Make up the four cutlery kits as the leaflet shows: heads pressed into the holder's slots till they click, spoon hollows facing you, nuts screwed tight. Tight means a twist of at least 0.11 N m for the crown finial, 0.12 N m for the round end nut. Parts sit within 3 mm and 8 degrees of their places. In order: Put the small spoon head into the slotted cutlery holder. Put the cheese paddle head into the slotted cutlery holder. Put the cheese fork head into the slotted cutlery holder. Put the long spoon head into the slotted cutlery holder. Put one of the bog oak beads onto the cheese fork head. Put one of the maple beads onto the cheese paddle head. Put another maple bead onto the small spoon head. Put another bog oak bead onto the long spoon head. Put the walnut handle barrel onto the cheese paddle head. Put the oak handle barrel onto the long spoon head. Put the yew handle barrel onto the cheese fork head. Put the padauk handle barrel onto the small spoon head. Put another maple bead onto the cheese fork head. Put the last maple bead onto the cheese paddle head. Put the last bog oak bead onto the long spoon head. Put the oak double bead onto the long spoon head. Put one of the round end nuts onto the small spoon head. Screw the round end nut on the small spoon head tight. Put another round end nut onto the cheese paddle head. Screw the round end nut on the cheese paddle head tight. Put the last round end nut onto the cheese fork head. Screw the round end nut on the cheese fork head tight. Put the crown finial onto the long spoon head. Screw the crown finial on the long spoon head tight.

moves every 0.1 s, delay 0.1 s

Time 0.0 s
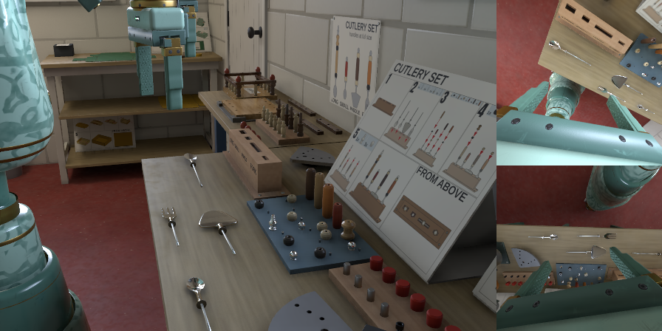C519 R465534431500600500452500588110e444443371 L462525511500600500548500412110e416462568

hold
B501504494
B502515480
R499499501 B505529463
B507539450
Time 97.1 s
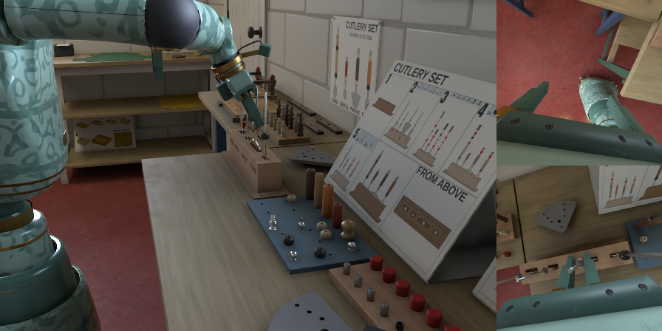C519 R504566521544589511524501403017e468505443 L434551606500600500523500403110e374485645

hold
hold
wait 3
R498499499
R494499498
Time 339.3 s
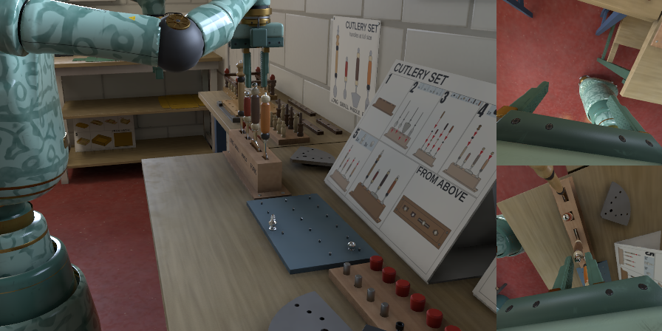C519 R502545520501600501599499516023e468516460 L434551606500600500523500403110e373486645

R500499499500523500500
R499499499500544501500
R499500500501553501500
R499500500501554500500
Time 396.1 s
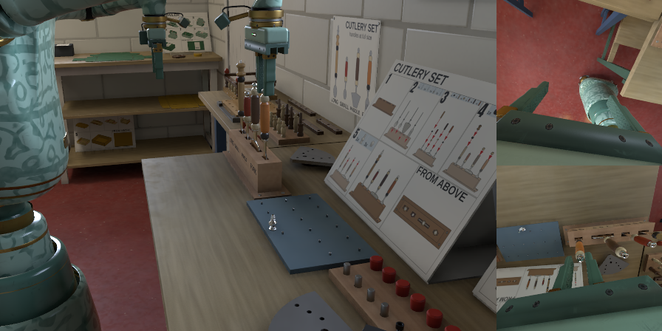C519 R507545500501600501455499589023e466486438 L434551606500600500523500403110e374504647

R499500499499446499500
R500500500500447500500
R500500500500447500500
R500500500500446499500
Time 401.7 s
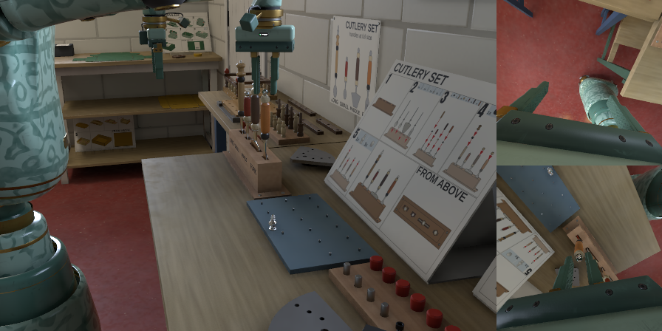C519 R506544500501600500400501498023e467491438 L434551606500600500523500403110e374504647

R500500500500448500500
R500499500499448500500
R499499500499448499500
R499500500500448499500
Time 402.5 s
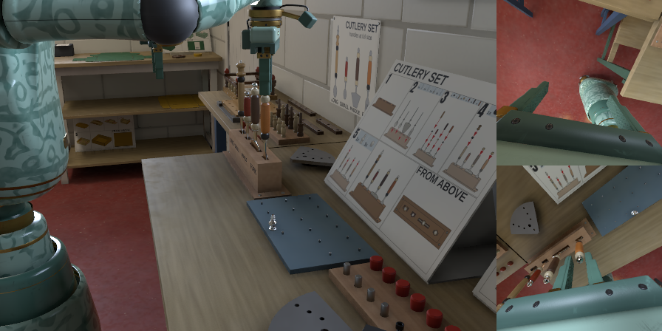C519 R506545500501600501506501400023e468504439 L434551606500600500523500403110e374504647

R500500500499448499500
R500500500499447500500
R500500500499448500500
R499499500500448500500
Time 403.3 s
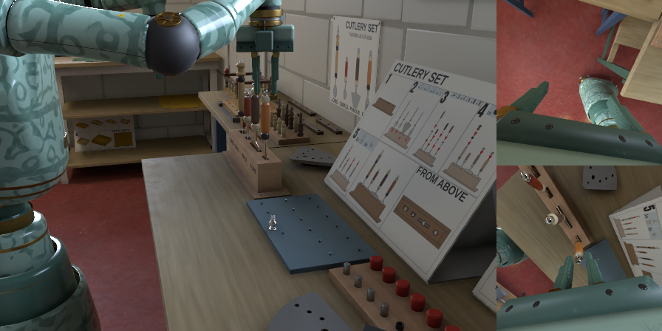C519 R507545500501600500600499498023e468514442 L434551606500600500523500403110e374504647

hold
hold
hold
R500499500500510500477
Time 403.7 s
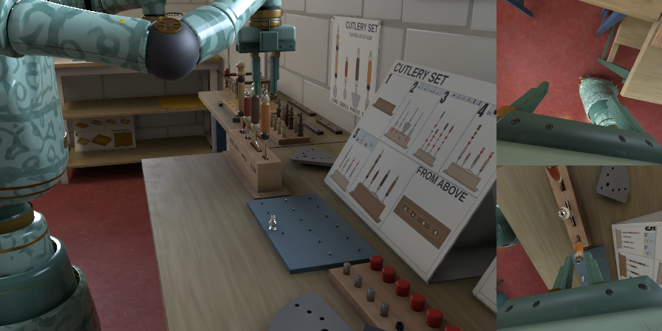C519 R506545500501600501599499516023e468516443 L434551606500600500523500403110e374504647

R500499500500526500500
R500499499500538500500
R499500499500542500500
R499500499500542500500
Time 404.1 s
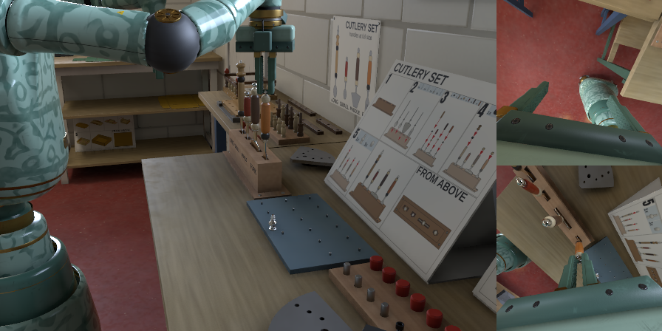C519 R506545500501600500594499466011e468512441 L434551606500600500523500403110e374504647

R499501500501542500500
R500501500501542500500
R500501500500542500500
R500500499500542501500
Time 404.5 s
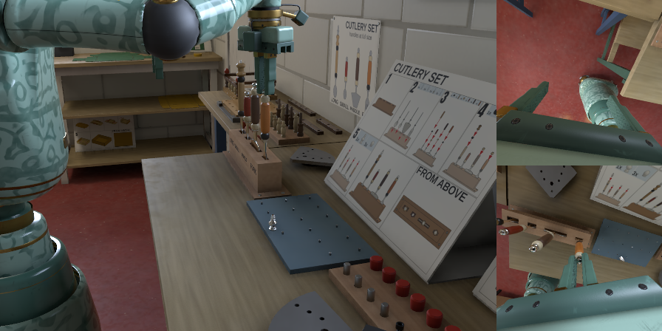C519 R506545500501600500562499422011e468508440 L434551606500600500523500403110e374504647

R499500500501542501500
R499501500501542500500
R499500500500541500500
R500500499500532500500
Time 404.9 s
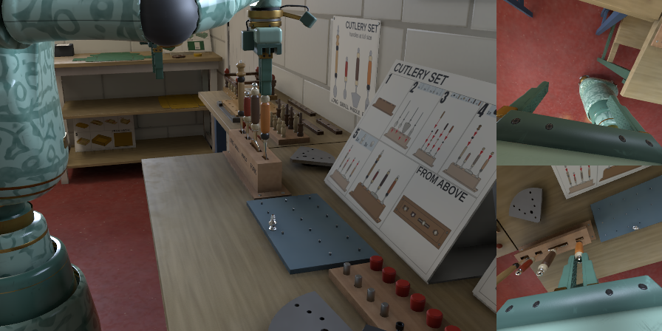C519 R506545500501600501503501400012e468503438 L434551606500600500523500403110e374504647

R500500499500516500500
hold
R500501500
hold
hold
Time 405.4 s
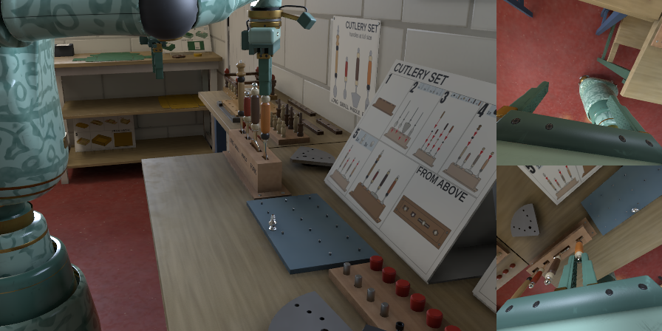C519 R506545500501600500482501402011e468500438 L434551606500600500523500403110e374504647

R499501500500500500512
hold
hold
R500499499
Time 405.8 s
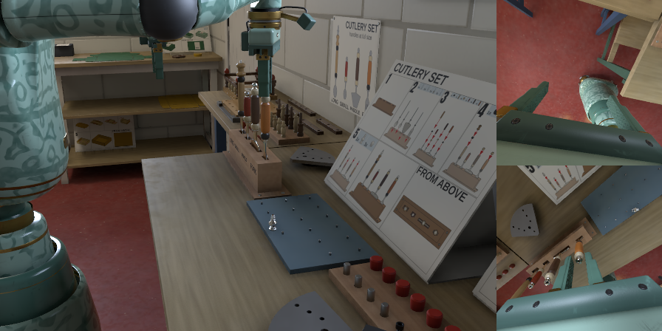C519 R506545500501600500481501402023e468501438 L434551606500600500523500403110e374504647

hold
hold
hold
R499495500
R499491499
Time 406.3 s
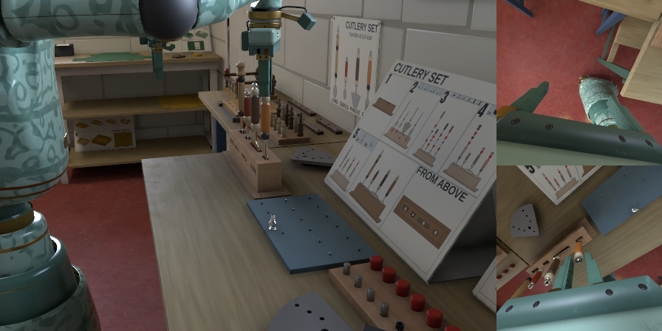C519 R507545500501600500481501402023e468501438 L434551606500600500523500403110e374504647

R499492495
R500495491
R500497489
R500498489
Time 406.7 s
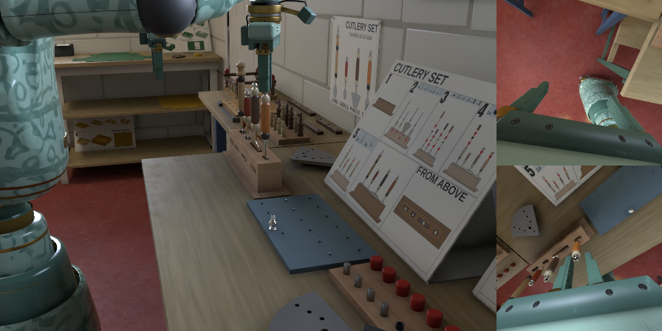C519 R506542498501600500482501402023e468499436 L434551606500600500523500403110e374504647

R500500489500501500500
R499501489
R499501488
R500502486
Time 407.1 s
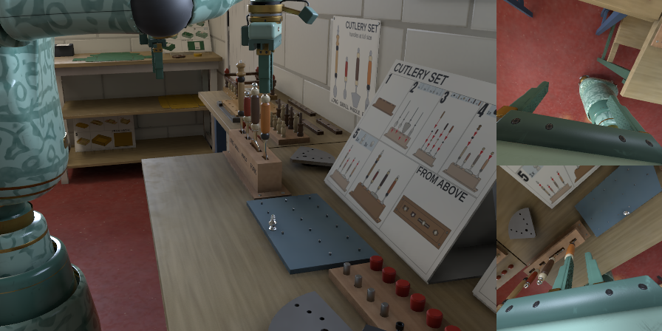C519 R507542493501600501481501402023e467499432 L434551606500600500523500403110e374504647

R500505479500501500500
R500510471
R500518463500502500500
R500525457500502500500
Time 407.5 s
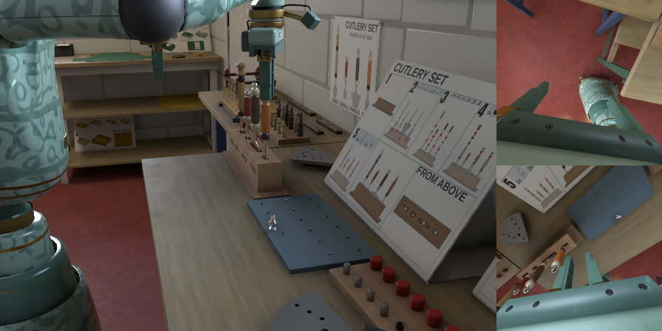C519 R507545484501600501480501402023e464501425 L434551606500600500523500403110e374504647

R501531456499502500500
R501534458499502500500
R500537461500502500500
R500539463
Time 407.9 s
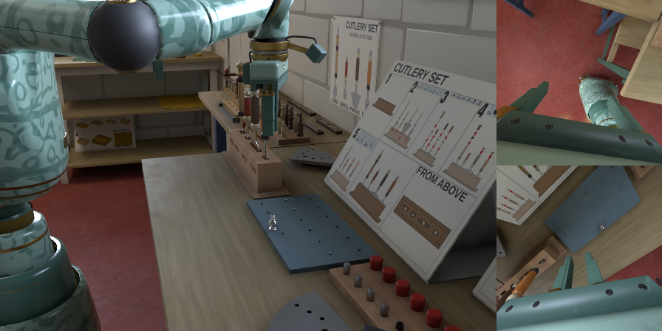C519 R508558465501600500477500403023e458509412 L434551606500600500523500403110e374504647

R501538467500501500500
R501537471
R500531478499501499500
R500524486
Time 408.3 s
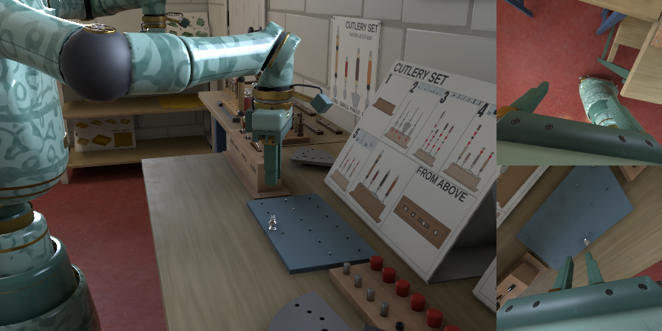C519 R509576450501600500475500403023e451517404 L434551606500600500523500403110e374504647

R500518492500501499500
R499512497
R500506499
hold
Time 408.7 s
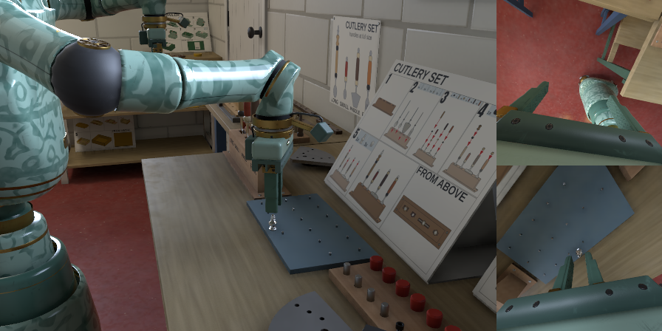C519 R509584446502600500474500403023e449520403 L434551606500600500523500403110e374504647

hold
hold
hold
R499499501500504500500
R499499501500508500500
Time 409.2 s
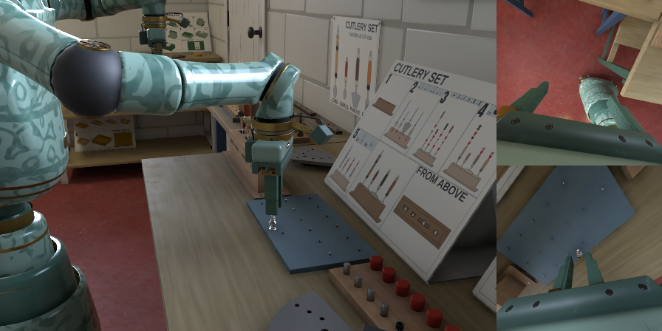C519 R509585446502600500473500404023e449521403 L434551606500600500523500403110e374504647

R500499501500511500500
R500500501500513501500
R499500500500513501500
R499499500500513500500
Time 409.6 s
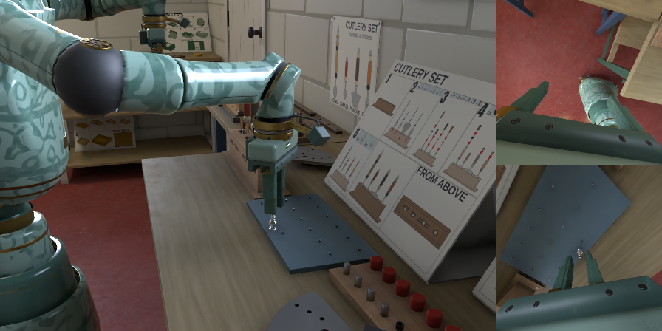C519 R509585447501600500457500410023e450520404 L434551606500600500523500403110e374504647

R499499501500514500500
R499499501500514500500
R500500501500514500500
R500499500500514500500
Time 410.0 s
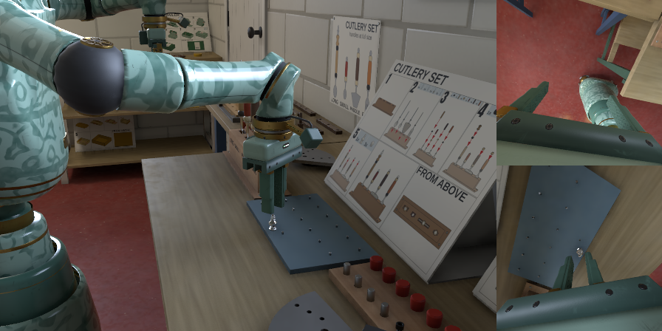C519 R508585447501600499439500421023e450520404 L434551606500600500523500403110e374504647

R500499500500514500500
R499499501500514500500
R499500501500512500500
R499500500500509500500
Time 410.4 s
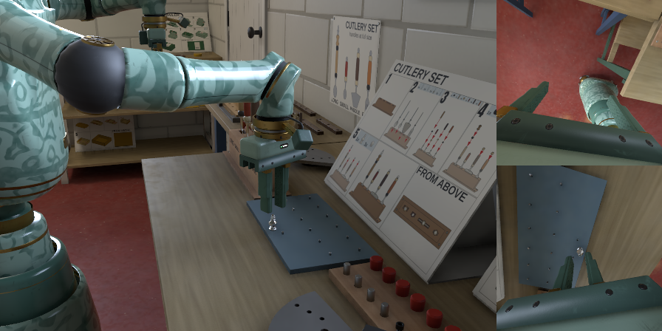C519 R508585447501600499423500436023e450520404 L434551606500600500523500403110e374504647

R500500500500507500500
R500499500500505500500
hold
hold
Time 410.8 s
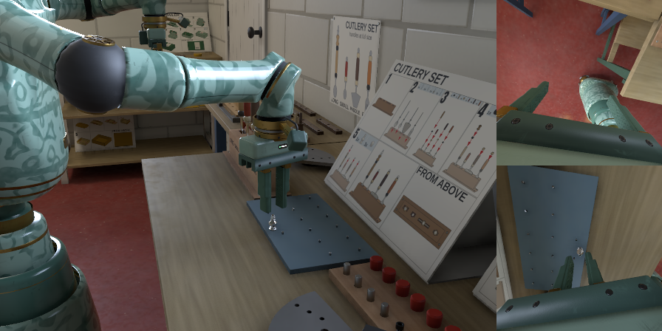C519 R509585447501600499417500444023e450519404 L434551606500600500523500403110e374504647

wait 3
R499501500
R500503498
R500504497
R500503498
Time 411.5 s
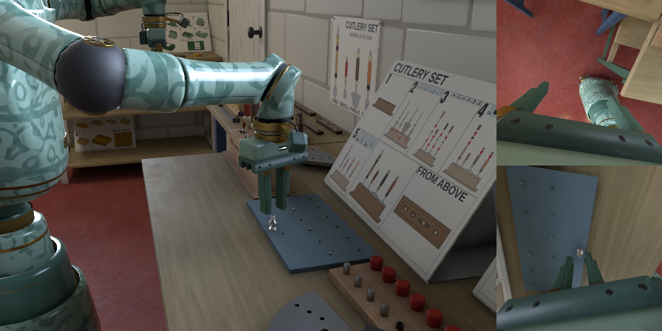C519 R509586447501600499417500444023e450520404 L434551606500600500523500403110e374504647

R500503498
R500504499
R500505500500501500500
R499505500
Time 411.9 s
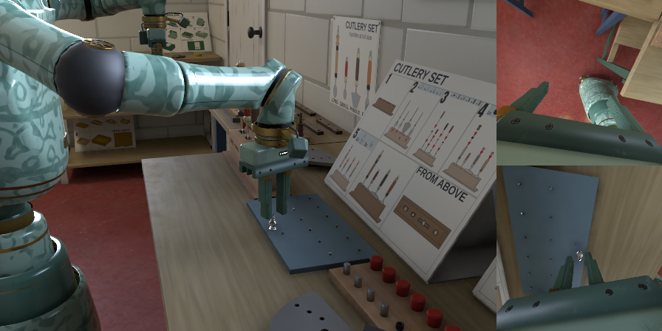C519 R509588446501600499417500444023e450520404 L434551606500600500523500403110e374504647

R499504500
R500504500
R500505500
R499505500
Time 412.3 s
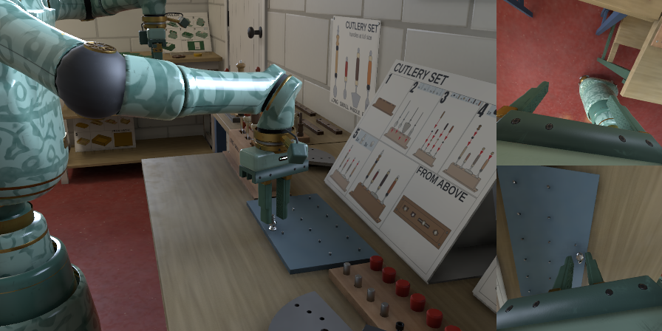C519 R509590446501600499417500444023e450521404 L434551606500600500523500403110e374504647

R499504500
R500504500
R500505500
R500505500
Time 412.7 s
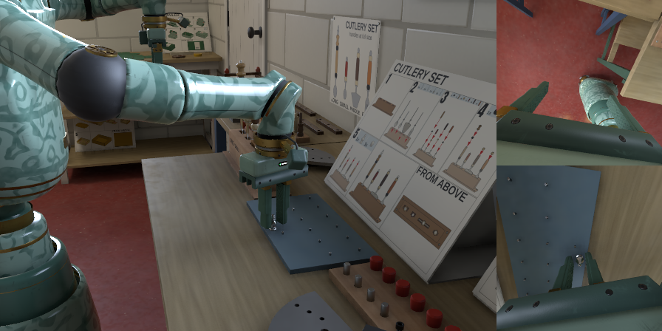C519 R509592446500600499417500444023e450522405 L434551606500600500523500403110e374504647

R500504499
R499502499
R499501500
R500502500
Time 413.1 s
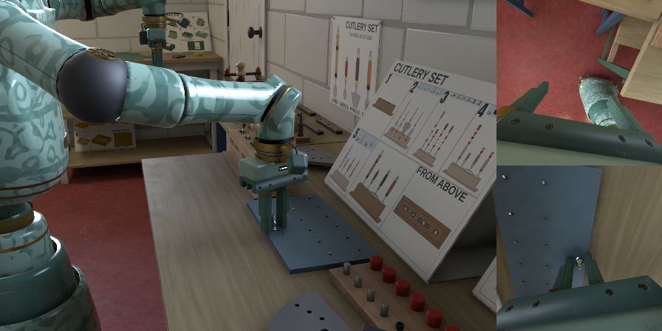C519 R509594446501600499417500444023e450523405 L434551606500600500523500403110e374504647

R500502500
R500502500
R499502500
R500500500
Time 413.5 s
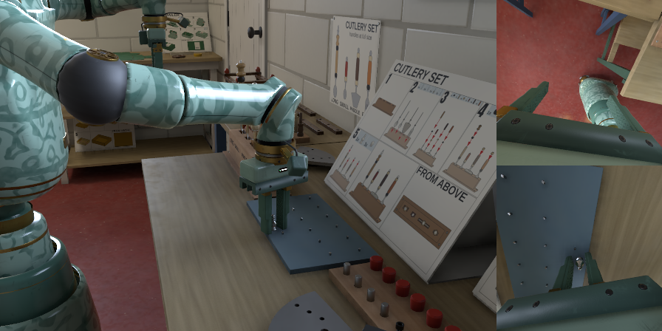C519 R509594446501600499417500444023e450524405 L434551606500600500523500403110e374504647

hold
hold
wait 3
R499500500500500500477
hold
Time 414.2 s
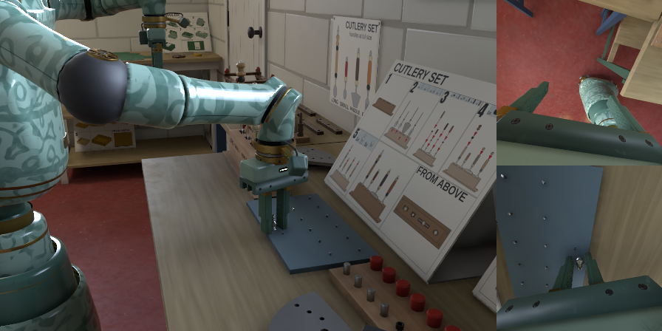C519 R509594446501600499417500444023e450524405 L434551606500600500523500403110e374504647

hold
hold
R500497500
R500490500
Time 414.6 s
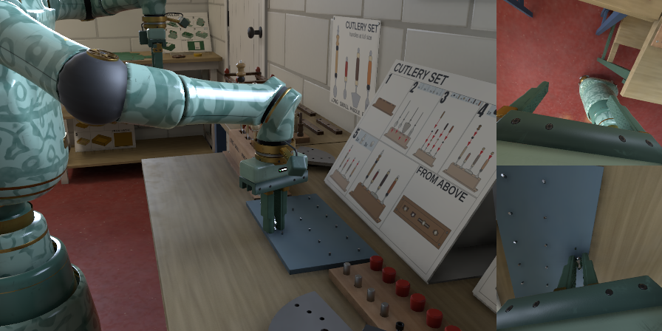C519 R509594446501600499417500444013e450524405 L434551606500600500523500403110e374504647

R499482502500499500500
R496476508499497499500
R492471518499493498500
R488469530499490497500
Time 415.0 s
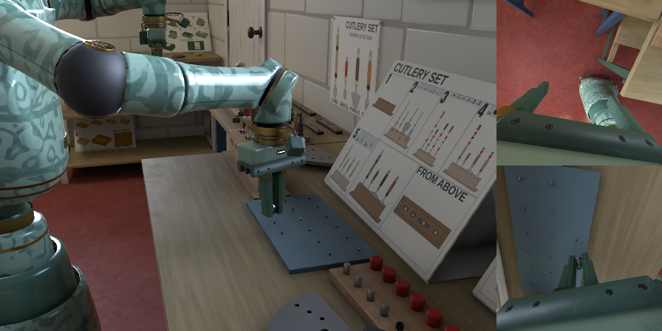C519 R508586449502600499419501441013e450521404 L434551606500600500523500403110e374504647

R485468537498487496500
R484469541498485496500
R484470543498485496500
R485471544498485495500
